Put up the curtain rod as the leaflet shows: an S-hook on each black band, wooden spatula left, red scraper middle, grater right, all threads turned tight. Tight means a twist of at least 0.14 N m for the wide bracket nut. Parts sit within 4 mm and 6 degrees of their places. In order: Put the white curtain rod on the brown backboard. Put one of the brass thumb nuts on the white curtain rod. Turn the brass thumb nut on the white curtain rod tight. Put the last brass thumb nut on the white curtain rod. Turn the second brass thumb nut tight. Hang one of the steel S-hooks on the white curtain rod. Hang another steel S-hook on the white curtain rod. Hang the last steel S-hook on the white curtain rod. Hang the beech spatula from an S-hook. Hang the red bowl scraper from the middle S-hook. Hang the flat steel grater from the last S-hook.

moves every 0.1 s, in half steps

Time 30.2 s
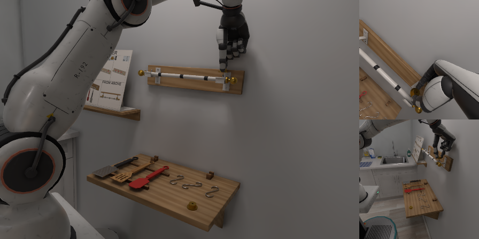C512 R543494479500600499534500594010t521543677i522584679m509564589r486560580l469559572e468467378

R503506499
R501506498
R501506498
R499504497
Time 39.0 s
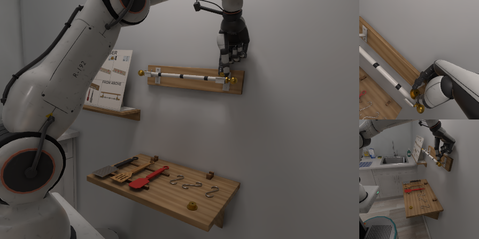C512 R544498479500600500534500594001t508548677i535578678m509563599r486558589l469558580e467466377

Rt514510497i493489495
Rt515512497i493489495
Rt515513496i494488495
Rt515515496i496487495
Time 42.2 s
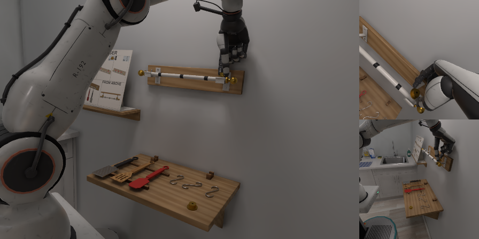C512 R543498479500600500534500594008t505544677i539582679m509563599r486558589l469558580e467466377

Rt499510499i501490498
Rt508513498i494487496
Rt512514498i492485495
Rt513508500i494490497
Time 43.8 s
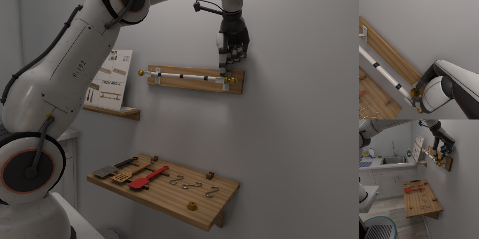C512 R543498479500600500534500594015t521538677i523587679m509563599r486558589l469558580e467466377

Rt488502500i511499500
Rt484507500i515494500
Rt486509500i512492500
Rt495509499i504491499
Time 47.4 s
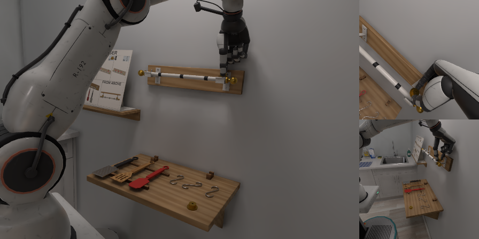C512 R544498479500600500534500594009t523543677i522583679m509563599r486558589l469558580e467466377

Rt499495500i499505500
Rt497495500i501505500
Rt493498500i506503500
Rt487503500i513498500
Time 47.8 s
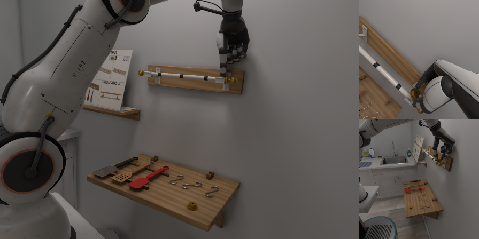C512 R543498479500600500534500594016t516538677i527588679m509563599r486558589l469558580e467466377

Rt484508500i515493500
Rt488509499i511491499
Rt498510499i503491499
Rt507512499i495488497
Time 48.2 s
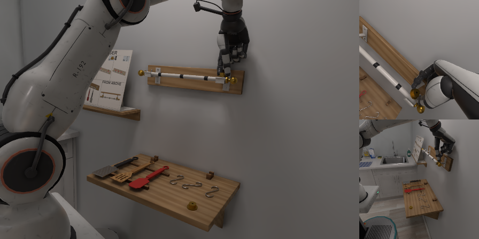C512 R543498479500600500534500594000t504549677i539577678m509563599r486558589l469558580e467466377

Rt512514499i492485496
Rt513508500i494490497
Rt513508499
Rt513508498i494490495
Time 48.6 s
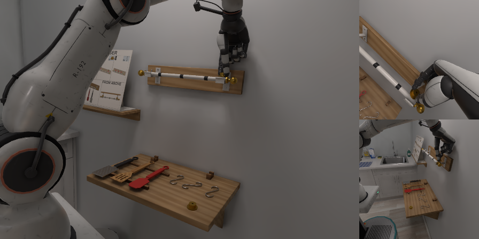C512 R544498479500600500534500594000t508549677i536577679m509563599r486558589l469558580e467466377

Rt513509497i494490495
Rt514511497i494489495
Rt514512497i494489495
Rt514513496i494488495
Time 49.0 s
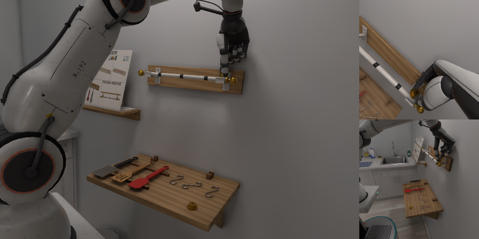C512 R544498479500600500534500594006t513545677i529581679m509563599r486558589l469558580e467466377

Rt514515495i495487494
Ri497486495
Rt505499500i497502500
Rt502497500i498505500
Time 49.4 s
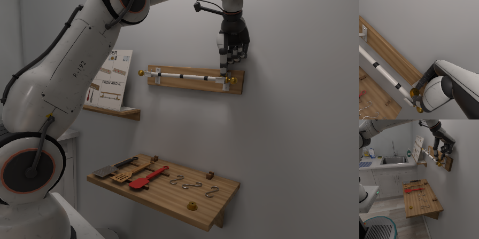C512 R544498479500600500534500594011t520541677i522584679m509563599r486558589l469558580e467466377

Rt501496500i500505500
Rt497497500i504503500
Rt490501500i510500500
Rt484506500i514495500
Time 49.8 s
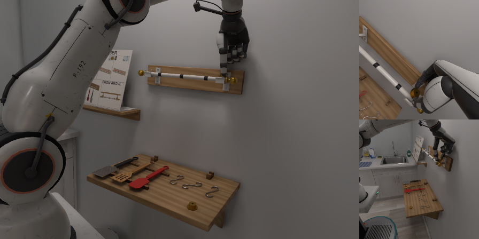C512 R543498479500600500534500594015t513539677i530587679m509563599r486558589l469558580e467466377

Rt485509500i513492500
Rt493509499i506491499
Rt504511499i499489498
Rt511514498i493486496
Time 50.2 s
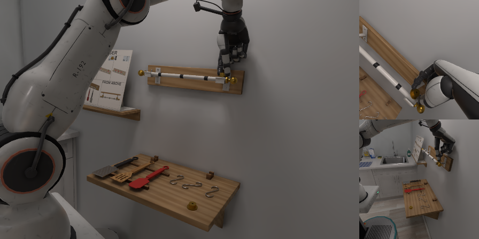C512 R544498479500600500534500594000t505550677i539576678m509563599r486558589l469558580e467466377

Rt512514498i493486495
Rt513509499i494489496
Rt513508499i494489496
Rt514509498i493489495
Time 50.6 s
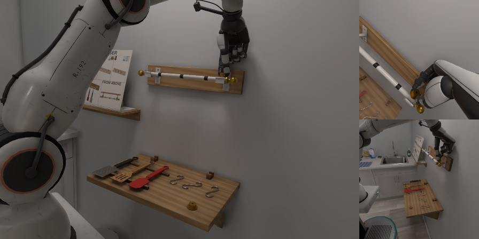C512 R544498479500600500534500594001t507548677i535578679m509563599r486558589l469558580e467466377

Rt515510498i493489495
Rt516511497i494488495
Rt515513496i494487494
Rt513515495i495486494
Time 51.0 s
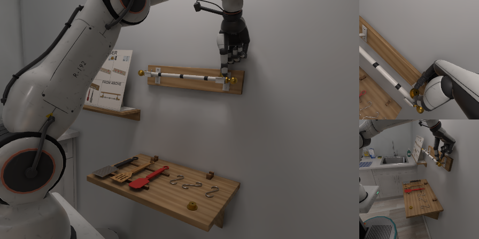C512 R544498479500600500534500594008t517544677i527582679m509563599r486558589l469558580e467466377

Rt511516495i496485494
Ri499485495
Rt501497500i499503500
Rt499495500i500506500
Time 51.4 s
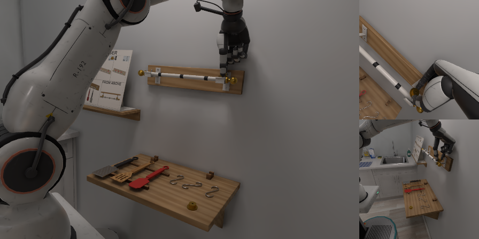C512 R544498479500600500534500594010t522542677i522583679m509563599r486558589l469558580e467466377

R496498499t497495500i502505500
Rt492498499i508502500
Rt486504499i513497500
Rt484508500i514492500
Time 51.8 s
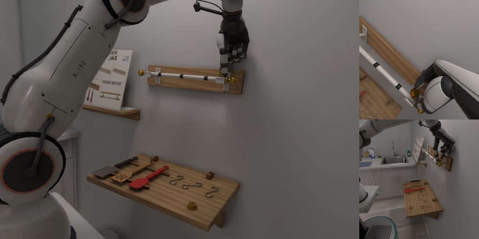C512 R543498479500600500534500594012t509541676i534586679m509563599r486558589l469558580e467466377

Rt489509500i509491500
Rt499510500i501490499
Rt509513499i495487497
Rt513516498i493485495
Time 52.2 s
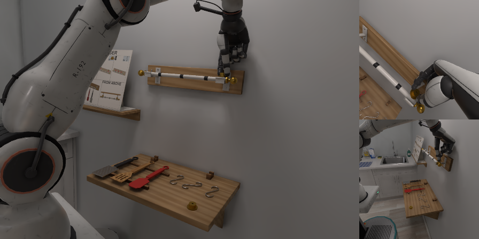C512 R544498479500600500534500594000t506551677i538575678m509563599r486558589l469558580e467466377

Rt513508499i494490496
hold
Rt513508499i493490496
Rt513509498i493490495
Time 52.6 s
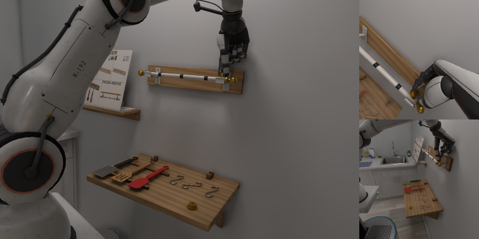C512 R544498479500600500534500594001t508548677i534578679m509563599r486558589l469558580e467466377

Rt514510497i493489495
Rt515512496i494488494
Rt515514496i495487495
Ri496487495
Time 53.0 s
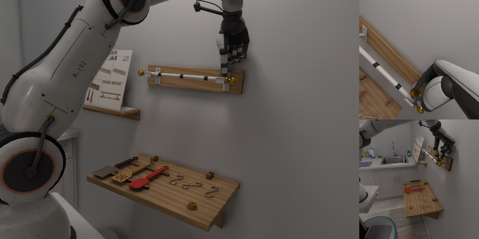C512 R544498479500600500534500594008t516543677i526582679m509563599r486558589l469558580e467466377

Rt512517495
Rt504499499i498502499
Rt502496500i499505500
Rt500496500i500505500
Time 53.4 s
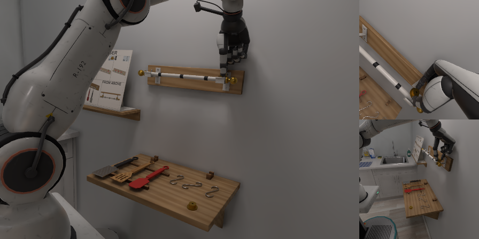C512 R544498479500600500534500594014t521540677i522586679m509563599r486558589l469558580e467466377

Rt496498500i505503500
Rt488502500i511499500
Rt484506500i515494500
Rt486509500i513492500
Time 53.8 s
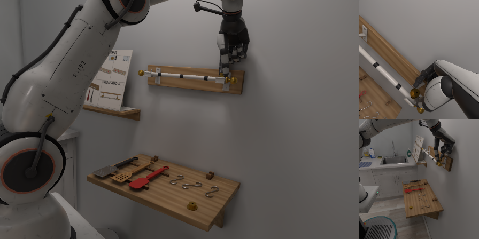C512 R544498479500600500534500594010t506542677i537584679m509563599r486558589l469558580e467466377

Rt496510499i505491499
Rt505512499i496488498
Rt512515498i492485496
Rt513509499i493488496
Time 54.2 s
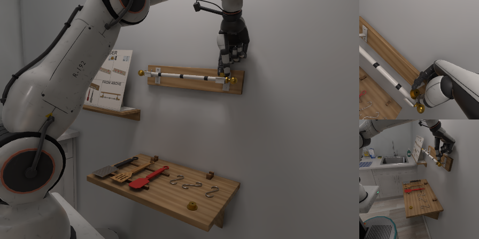C512 R543498479500600500534500594000t505550677i537576679m509563599r486558589l469558580e467466377

Rt513509499i494489496
Rt514509499
Rt514510498i494489495
Rt514511497i493489494
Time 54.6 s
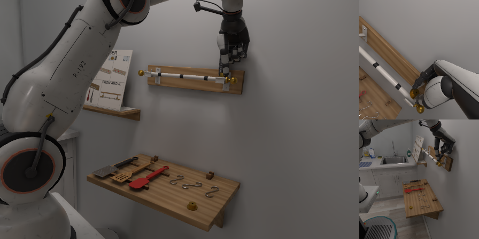C512 R544498479500600500534500594004t511546678i534579679m509563599r486558589l469558580e467466377

Rt514512496i493488494
Rt513514495i494487494
Ri495486495
Rt510516495
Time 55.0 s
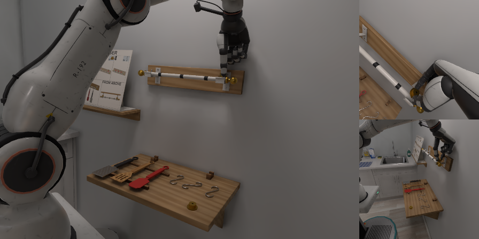C512 R544498479500600500534500594008t519543677i524582679m509563599r486558589l469558580e467466377

Rt503499500i497502500
Rt501497500i499504500
Rt500495500i499505500
Rt497497500i502504500
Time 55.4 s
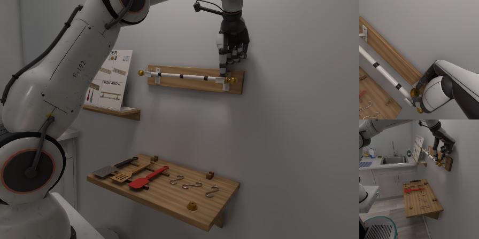C512 R543498479500600500534500594015t521539677i522587679m509563599r486558589l469558580e467466377

Rt491500500i509501500
Rt485505500i514496500
Rt485508500i514492500
Rt492509500i508491500
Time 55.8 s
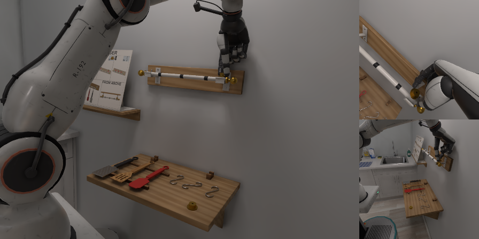C512 R544498479500600500534500594007t504544677i539582679m509563599r486558589l469558580e467466377

Rt502511499i500489498
Rt510514498i494486496
Rt512515498i492486495
Rt513508499i494490496
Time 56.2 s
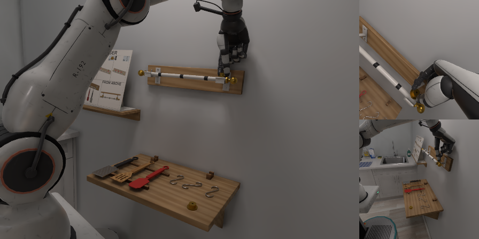C512 R543498479500600500534500594000t506550677i537576678m509563599r486558589l469558580e467466377

Ri494490496
Rt513508498i494490496
Rt514510497i494490495
Rt514511497i493489495
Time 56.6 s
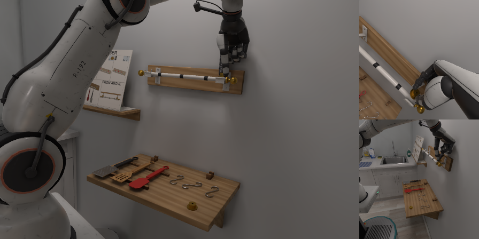C512 R544498479500600500534500594004t510546677i533579679m509563599r486558589l469558580e467466377

Rt515513496
Rt514514496i494487495
Rt513516495
Ri498486495
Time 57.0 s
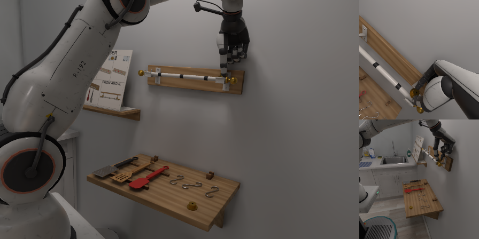C512 R544498479500600500534500594009t519542677i524582679m509563599r486558589l469558580e467466377

Rt503499500i498503500
Rt501496500i499506500
Rt500496500i501505500
Rt494498500i506502500
